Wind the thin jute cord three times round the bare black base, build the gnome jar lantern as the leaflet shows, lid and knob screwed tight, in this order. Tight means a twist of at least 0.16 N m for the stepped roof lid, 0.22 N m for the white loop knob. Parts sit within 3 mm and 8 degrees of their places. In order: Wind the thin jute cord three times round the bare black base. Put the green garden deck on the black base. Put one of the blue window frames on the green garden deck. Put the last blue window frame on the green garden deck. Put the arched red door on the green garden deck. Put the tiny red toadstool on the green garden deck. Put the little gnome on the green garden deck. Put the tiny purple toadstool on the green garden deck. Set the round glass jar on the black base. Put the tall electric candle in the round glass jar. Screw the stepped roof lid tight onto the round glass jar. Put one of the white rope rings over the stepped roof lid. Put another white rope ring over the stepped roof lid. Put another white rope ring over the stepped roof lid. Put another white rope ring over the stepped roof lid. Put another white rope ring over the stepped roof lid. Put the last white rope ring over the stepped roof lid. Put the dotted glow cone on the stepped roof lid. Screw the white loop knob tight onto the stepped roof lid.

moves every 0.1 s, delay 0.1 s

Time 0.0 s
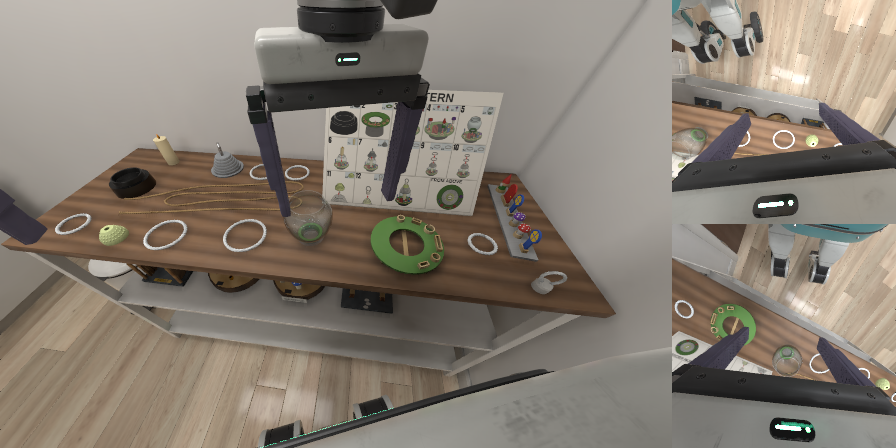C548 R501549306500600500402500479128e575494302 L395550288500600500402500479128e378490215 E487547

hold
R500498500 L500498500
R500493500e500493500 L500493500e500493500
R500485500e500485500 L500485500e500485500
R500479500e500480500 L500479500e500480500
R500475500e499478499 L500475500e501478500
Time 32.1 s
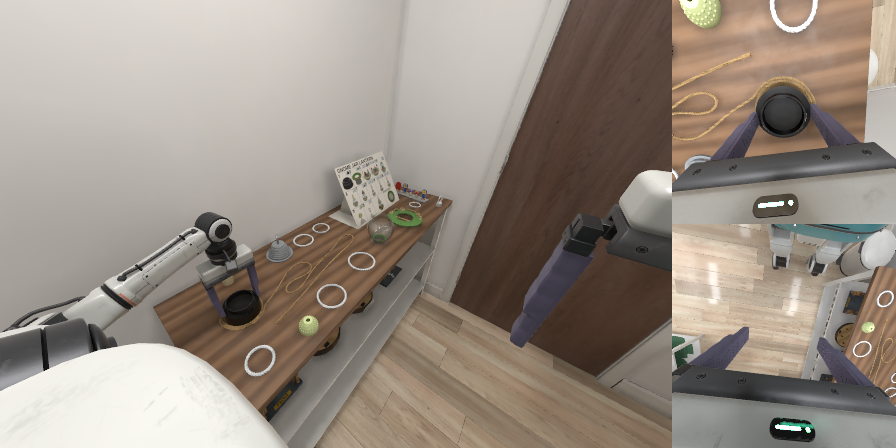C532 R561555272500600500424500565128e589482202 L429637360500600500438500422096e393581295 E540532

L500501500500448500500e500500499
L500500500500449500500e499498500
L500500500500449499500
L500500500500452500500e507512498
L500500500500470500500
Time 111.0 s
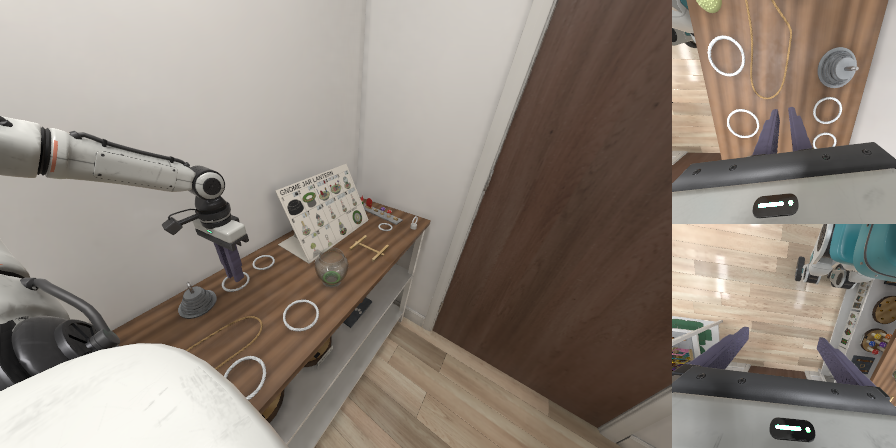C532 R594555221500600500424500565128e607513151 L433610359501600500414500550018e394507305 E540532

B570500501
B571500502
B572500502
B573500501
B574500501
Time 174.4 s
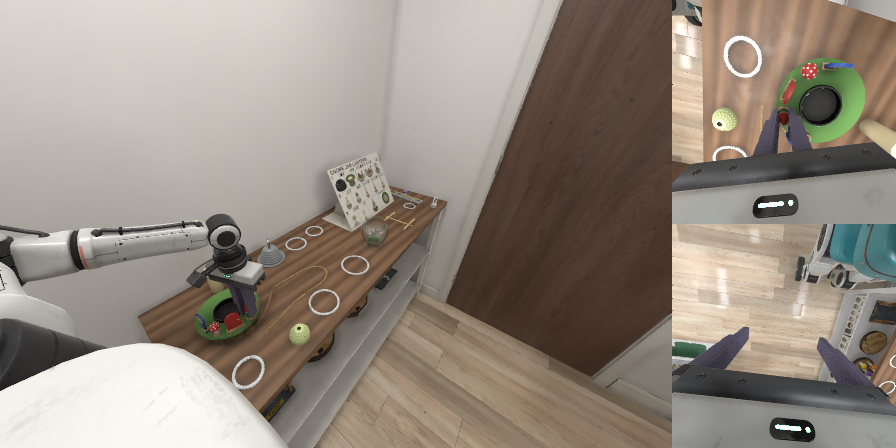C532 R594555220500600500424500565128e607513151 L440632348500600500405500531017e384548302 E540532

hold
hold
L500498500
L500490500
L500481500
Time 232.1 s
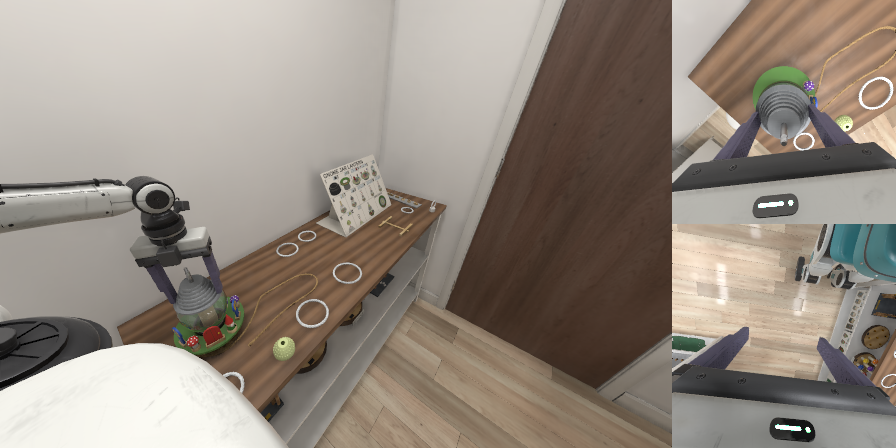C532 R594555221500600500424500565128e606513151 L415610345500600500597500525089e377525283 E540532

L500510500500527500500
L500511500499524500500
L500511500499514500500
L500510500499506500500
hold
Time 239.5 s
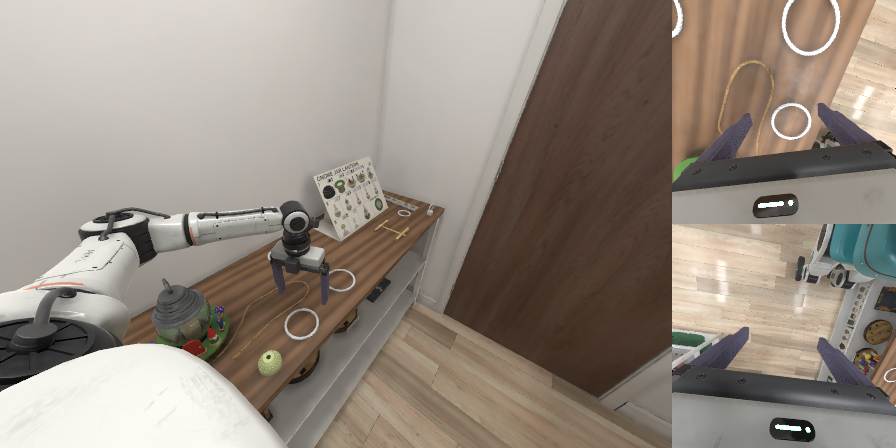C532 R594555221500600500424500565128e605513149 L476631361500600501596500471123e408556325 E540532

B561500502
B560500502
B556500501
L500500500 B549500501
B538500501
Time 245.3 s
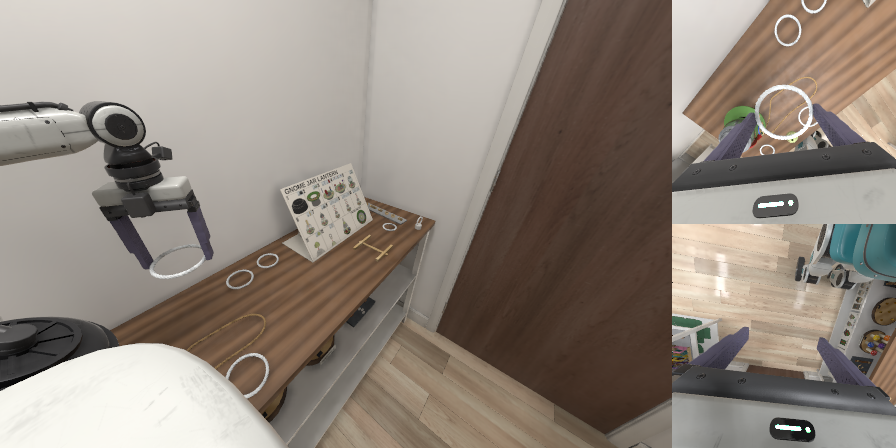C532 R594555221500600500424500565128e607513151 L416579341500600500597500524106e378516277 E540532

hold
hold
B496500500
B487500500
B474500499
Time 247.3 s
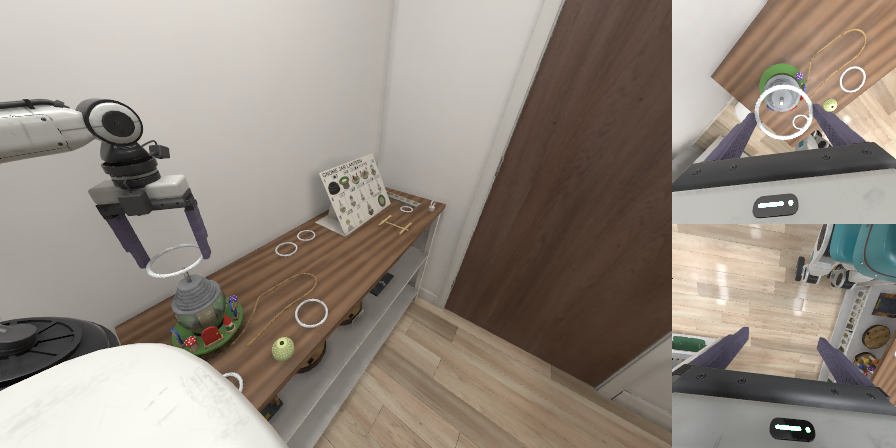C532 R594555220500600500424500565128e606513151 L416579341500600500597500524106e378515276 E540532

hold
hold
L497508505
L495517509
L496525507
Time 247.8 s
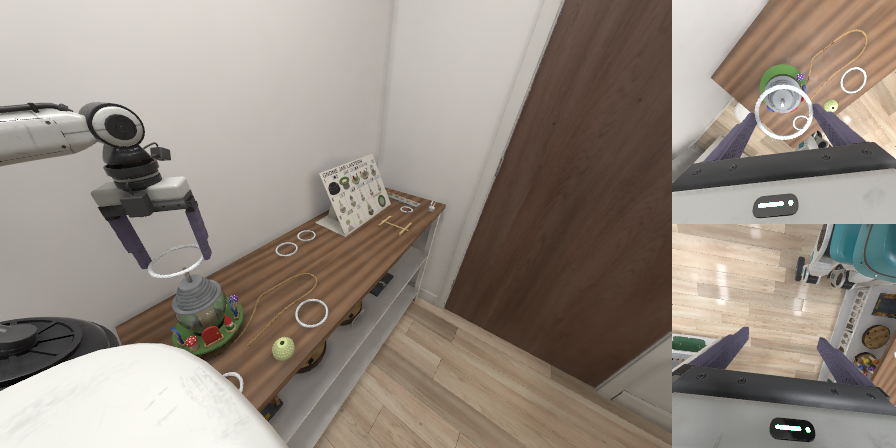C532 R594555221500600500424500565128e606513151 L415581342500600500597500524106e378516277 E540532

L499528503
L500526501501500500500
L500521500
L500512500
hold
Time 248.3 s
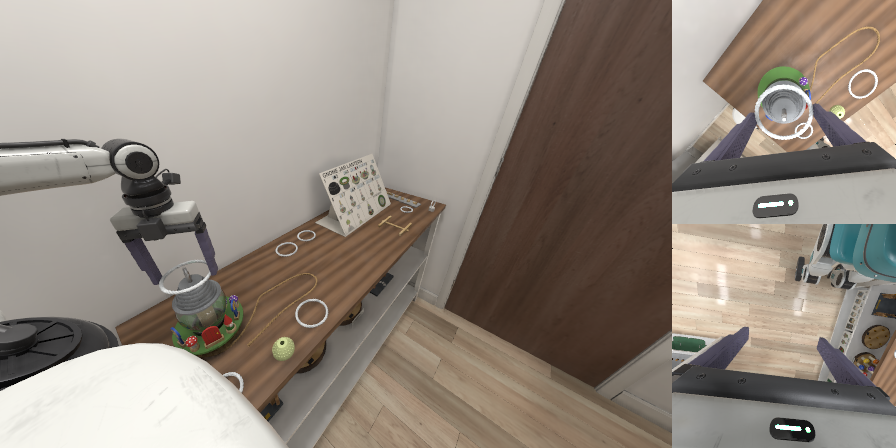C532 R594555220500600500424500565128e606513151 L414594344500600500597500524106e378517279 E540532

hold
hold
hold
L500508500
L500516500
L500522500
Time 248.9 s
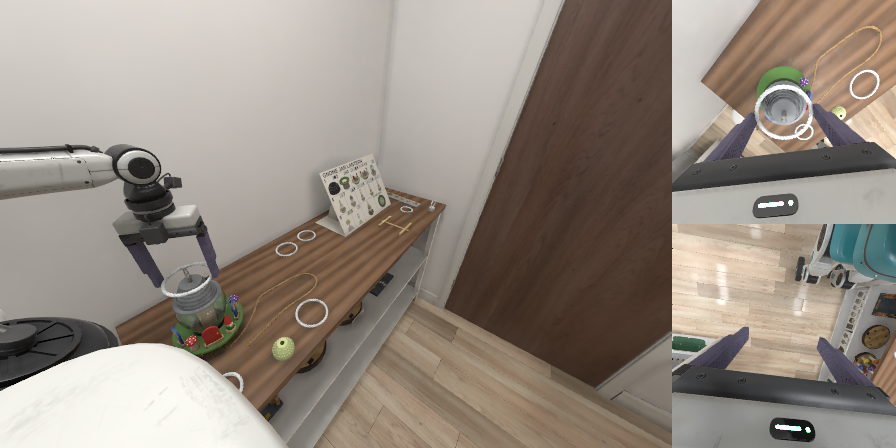C532 R594555221500600500424500565128e606513151 L414597344500600500597500524106e378518279 E540532

L500524500
L500520500
L500514500
L500511500
L500510500
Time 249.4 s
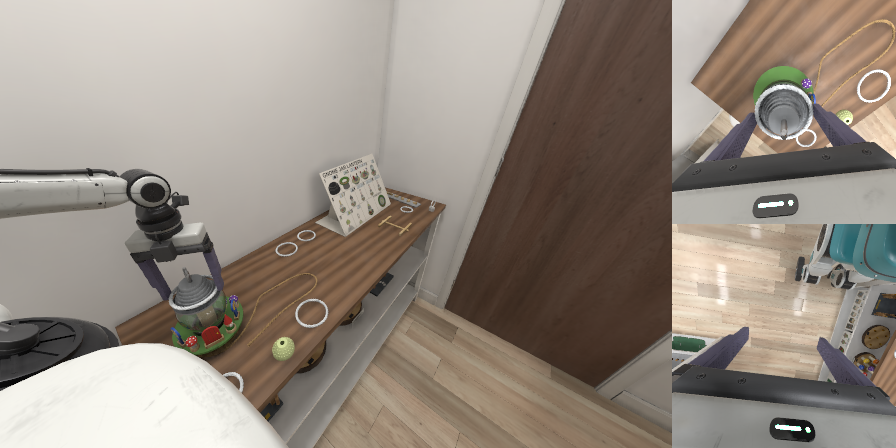C532 R594555220500600500424500565128e606513151 L415607344500600500597500524106e378519281 E540532

L500506500
hold
hold
L500500500500500500515
hold
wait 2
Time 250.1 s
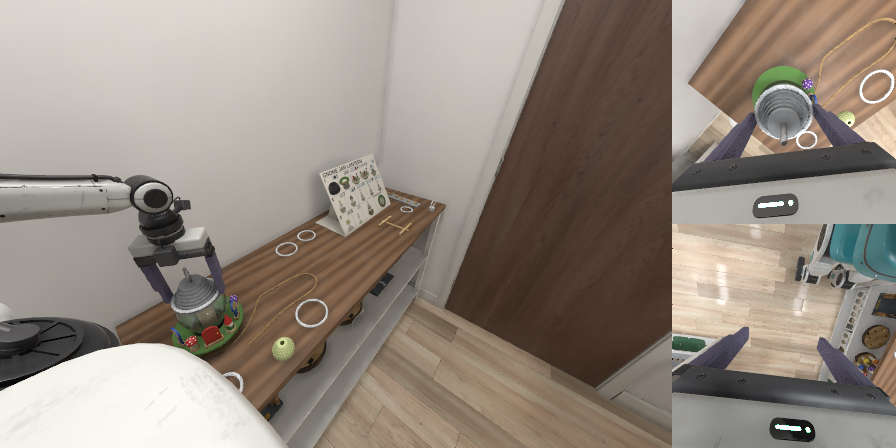C532 R594555220500600500424500565128e606513151 L415609344500600500597500524114e378519282 E540532

L500498500
L500489500
L500478500
L500471499
L500467500
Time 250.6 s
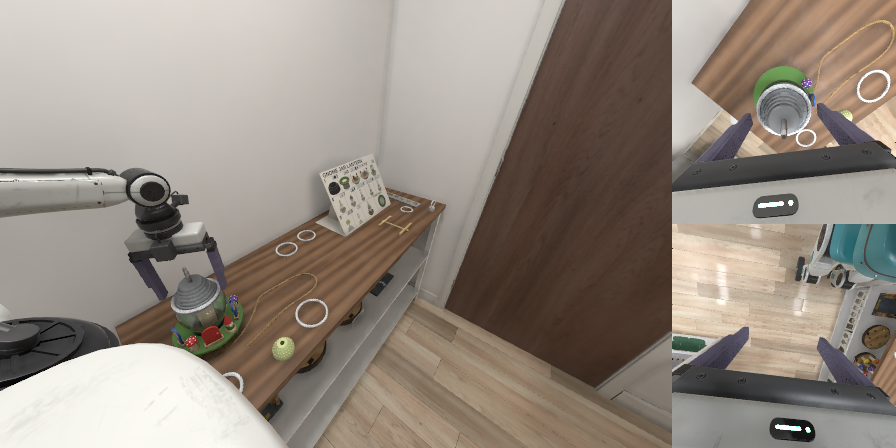C532 R594555220500600500424500565128e606513151 L415604344500600500597500524121e378518280 E540532

L500463500
L503462501
L515467503
L531475507500500500497
L547487511
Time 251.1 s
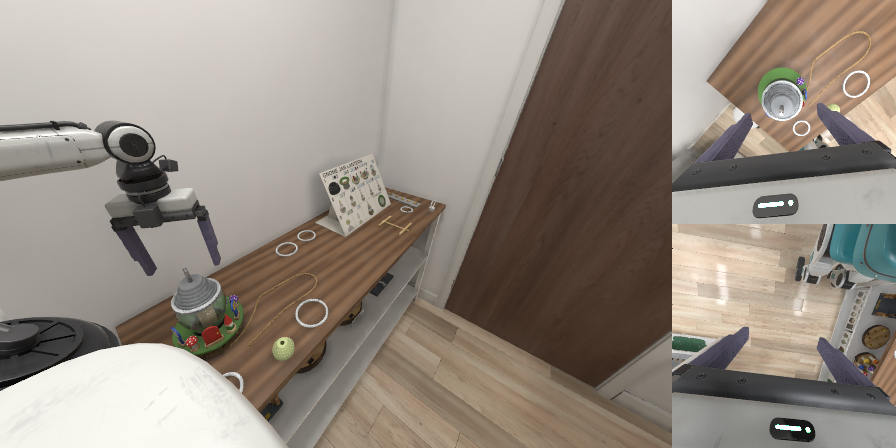C532 R594555221500600500424500565128e607513151 L417585344500600501597500524121e379516280 E540532

L557500513
L558516513
L553529512
L547540511
L542547510
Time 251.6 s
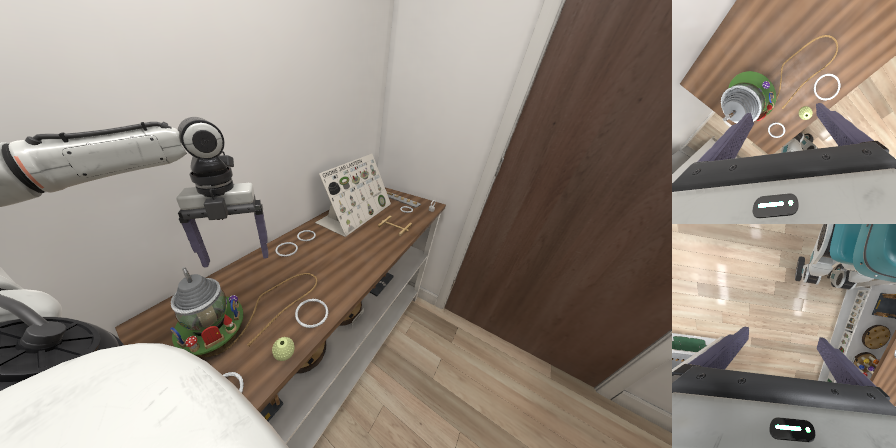C532 R594555220500600500424500565128e606513151 L445588350499600500597501524118e386527304 E540532

L540550509
L540550509
L540549509
L540549509
L538549509e533537516
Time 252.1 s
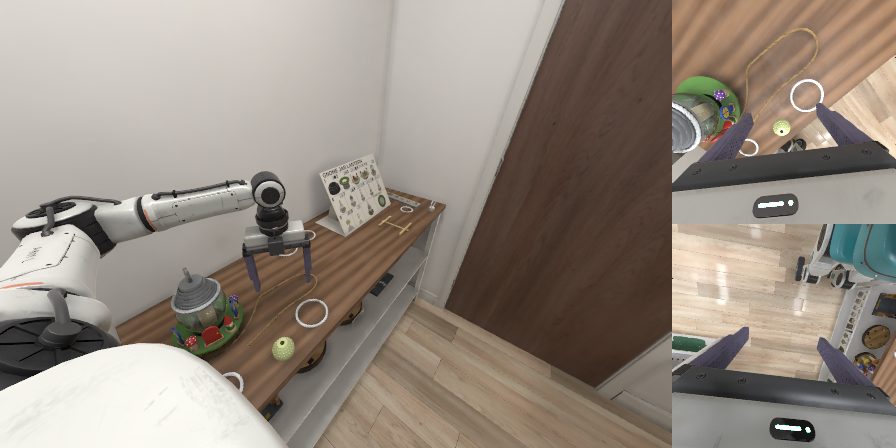C532 R594555220500600500424500565128e606513151 L468614355500600500597500524118e401550321 E540532

L533547508501500500497
L522539506
L510531503
L502517501
hold
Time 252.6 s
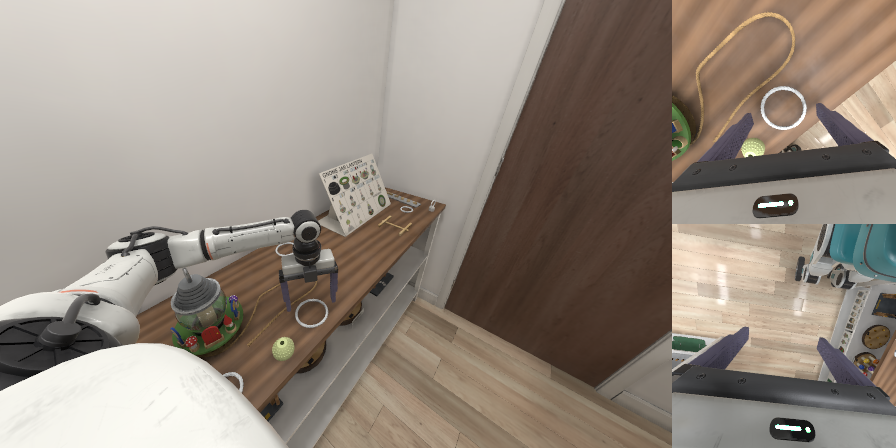C532 R594555220500600500424500565128e606513151 L483637358500600500597500524118e415566326 E540532

hold
L500500500
hold
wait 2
L499507498
L499515497
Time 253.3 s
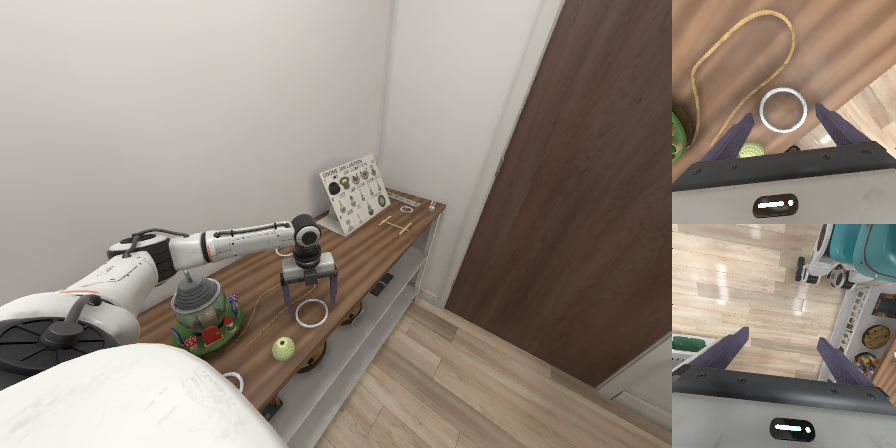C532 R594555220500600500424500565128e606513151 L483639358500600500597500524115e415566326 E540532

L499516497
L500513499
L500507500
L500502500
hold
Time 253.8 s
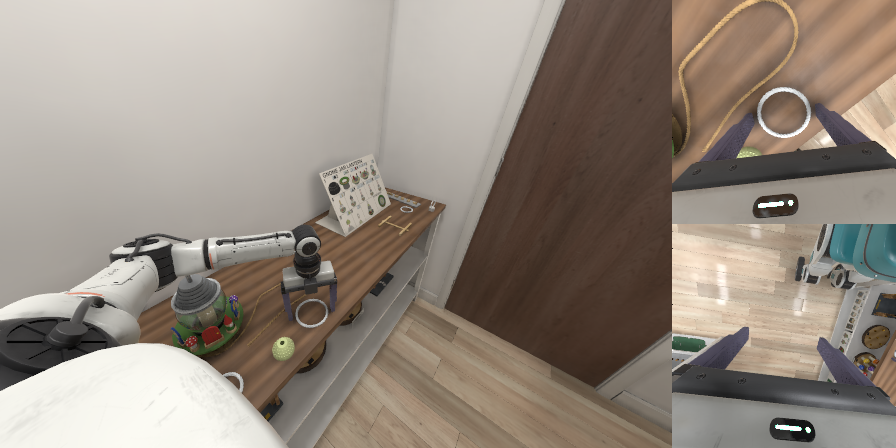C532 R594555220500600500424500565128e606513151 L482645357500600500597500524115e415568326 E540532

L500500500500500500460
L500500500500500500460
L500500500500500500460
L500500500500500500460
L500500500500500500490
L500500500500500500490
L500500500500500500490
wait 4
L498487500
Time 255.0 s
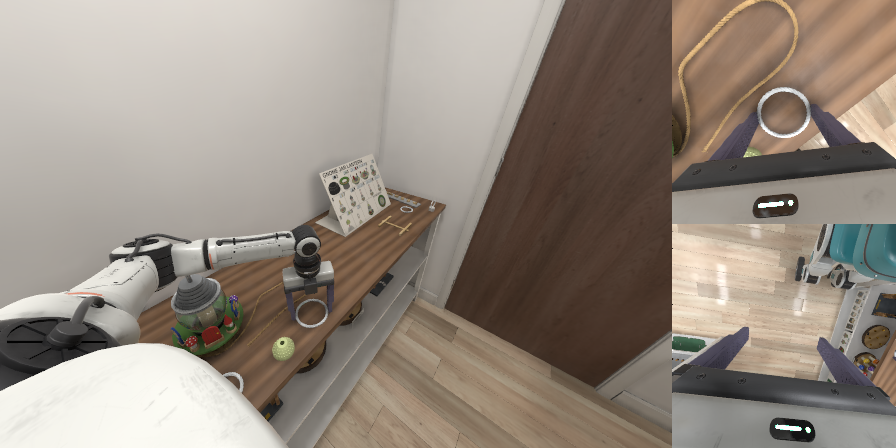C532 R594555220500600500424500565128e606513151 L482645357500600500597500524098e415568325 E540532

L495472499
L486461497
L475458495
L469455494
L466454493
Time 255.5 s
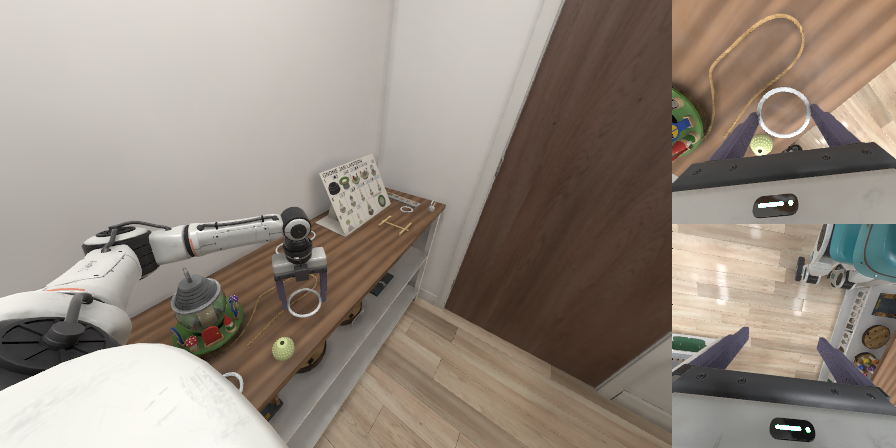C532 R594555220500600500424500565128e606513151 L476630356500600501597500524098e407559324 E540532

L464453492
L464453492
L464453492
L464453492
L464453492e481467469
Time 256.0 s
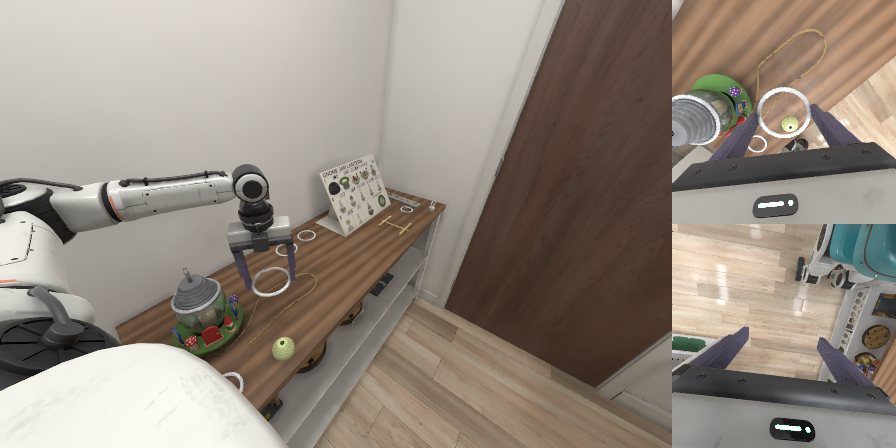C532 R594555220500600500424500565128e607513151 L457604352500600501597500524098e392536313 E540532

L463454493e484472468
L457462492e485472463
L452471490
L447485489
L446498489
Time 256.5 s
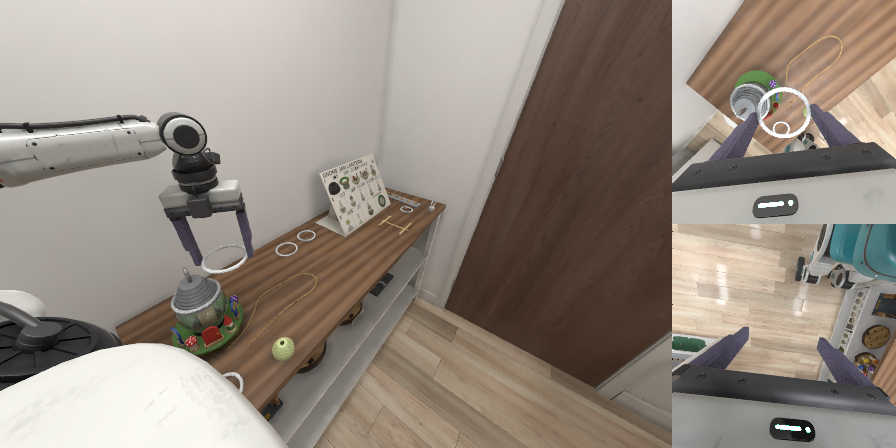C532 R594555220500600500424500565128e606513151 L434583348500600501597499524098e382519293 E540532

L457513492
L471524494
L486529497
L496526499
L500515500
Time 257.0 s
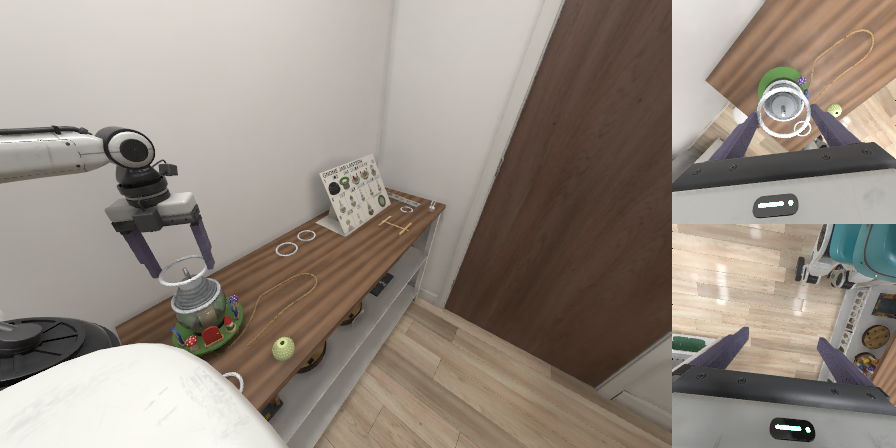C532 R594555220500600500424500565128e607513151 L415590344500600500597500524098e379515278 E540532

L500505500
hold
hold
hold
hold
L500507501
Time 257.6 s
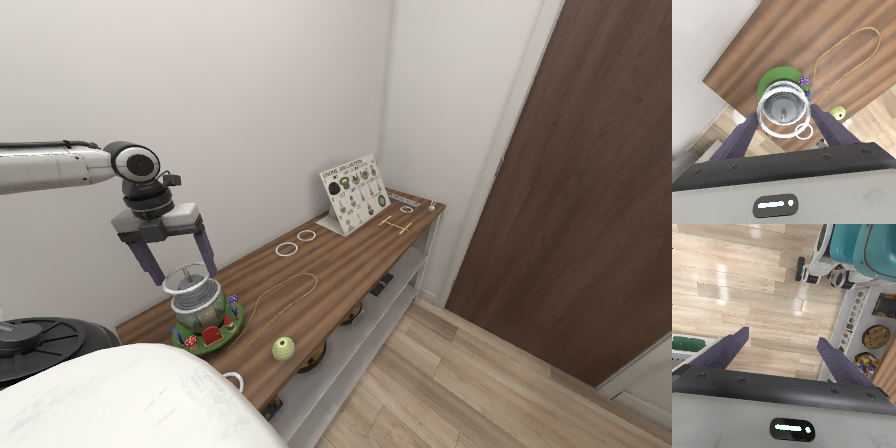C532 R594555220500600500424500565128e606513151 L415594344500600500597500524098e378516278 E540532

L500515501
L500520501
L500520501
L500517500
L499512500
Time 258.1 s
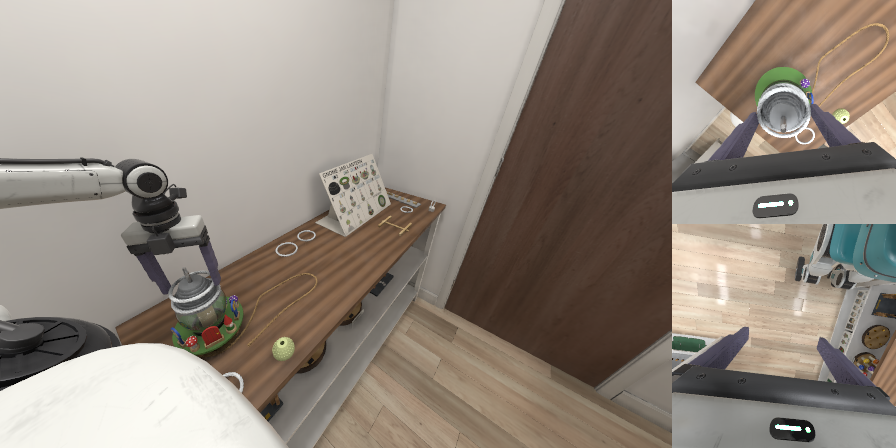C532 R594555220500600500424500565128e606513151 L415603344500600500597500524098e379517280 E540532

L500510500
L500509500
L500505500
hold
L500500500
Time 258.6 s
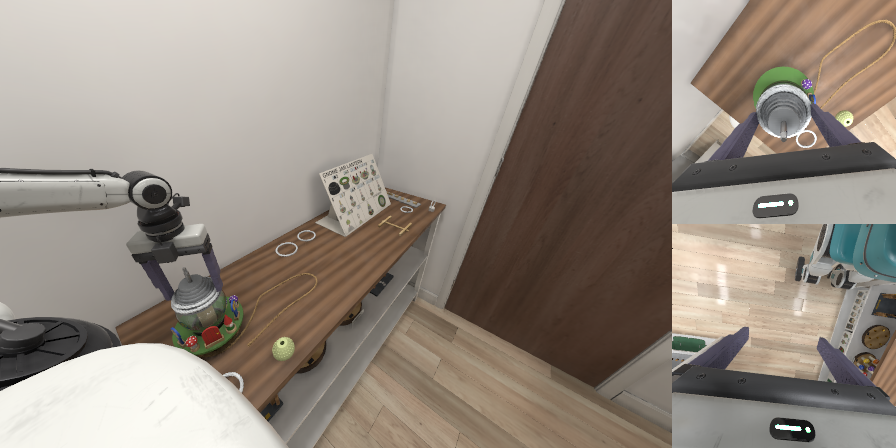C532 R594555220500600500424500565128e606513151 L415607344500600500597500524098e379517282 E540532

hold
L500500500500500500514
hold
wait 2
L500498500
L500489500
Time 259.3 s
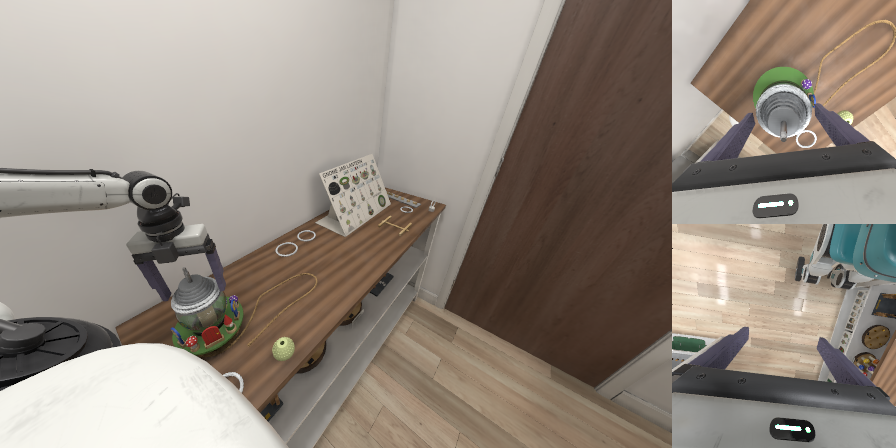C532 R594555220500600500424500565128e606513151 L415607344500600500597500524112e379517282 E540532

L500479500
L500471500
L500467500
L500464500
L500463500499500500496
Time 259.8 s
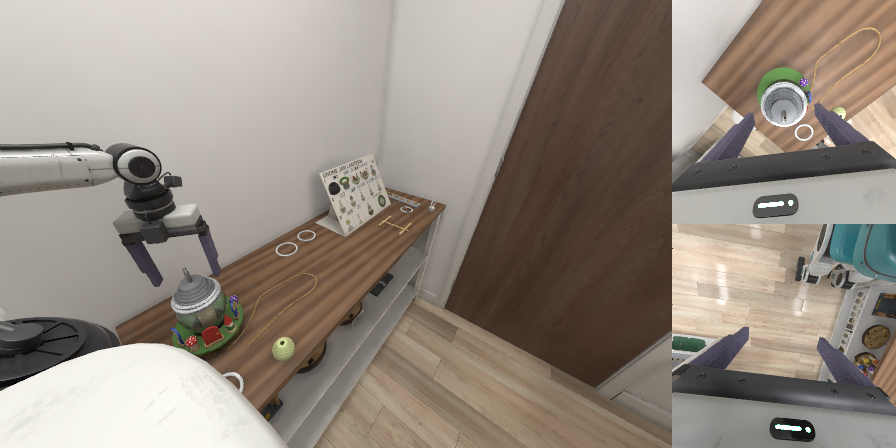C532 R594555220500600500424500565128e606513151 L415593344500600501597500524112e379516279 E540532

L500466500
L500472500
L500484500500500500500
hold
L500500500
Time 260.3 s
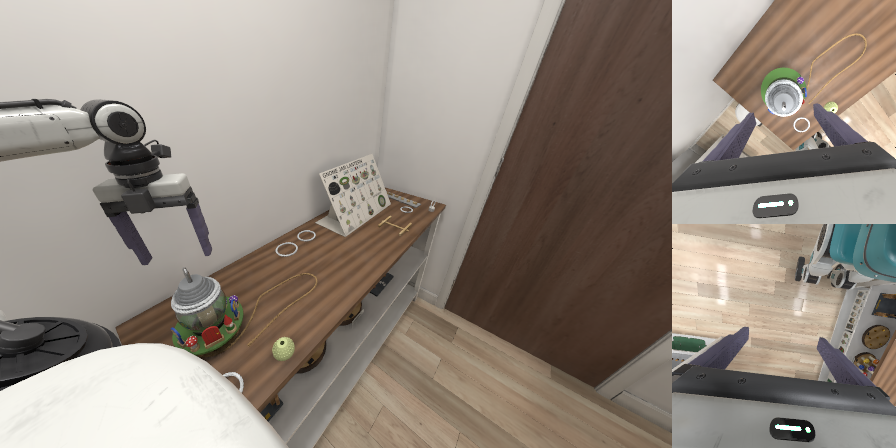C532 R594555220500600500424500565128e606513151 L415579344500600500597500524108e379514278 E540532

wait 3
B503500500
B512500500
B525500500
B537500501
B547500501
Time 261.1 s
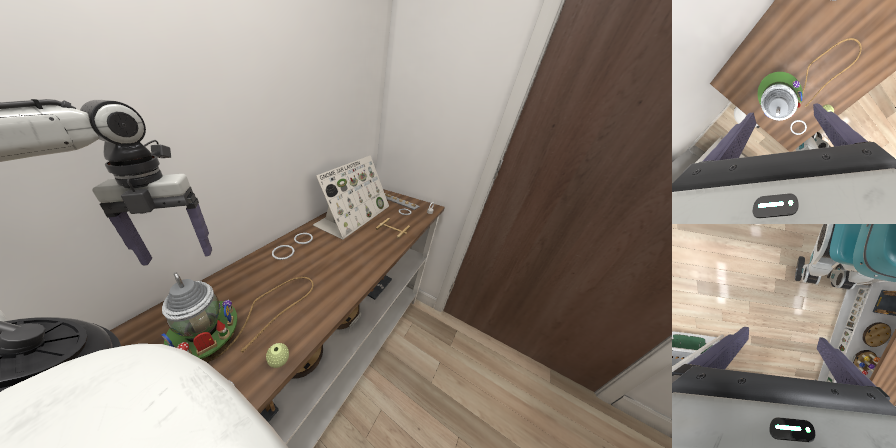C532 R594555221500600500424500565128e606513150 L415579344500600500597500524108e378514277 E540532

B555500501
B561500501
B563500501
B563500501
B559500501
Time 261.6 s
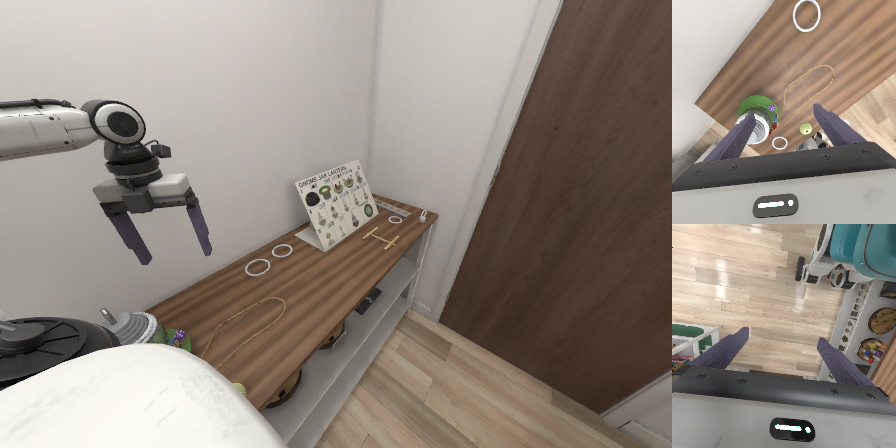C532 R594555220500600500424500565128e604513148 L415579344500600500597500524108e377514275 E540532

B553500501
B545500501
B535500501
B523500500
B510500500
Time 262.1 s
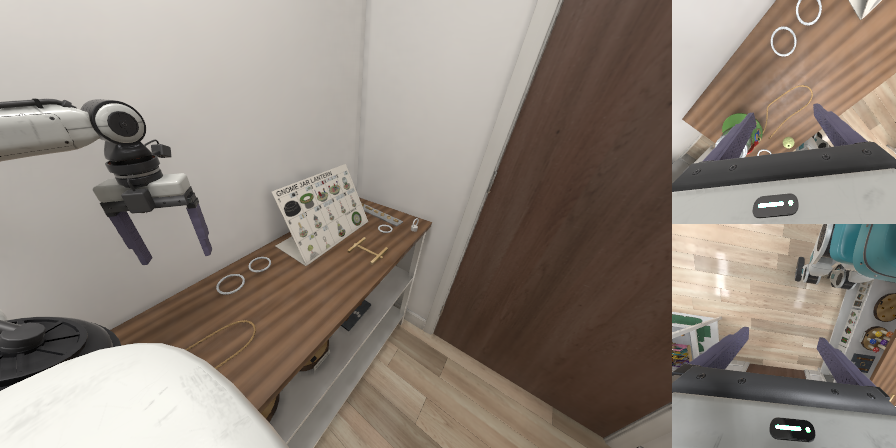C532 R594555220500600500424500565128e605513149 L414579344500600500597500524108e378514276 E540532

hold
hold
hold
hold
hold
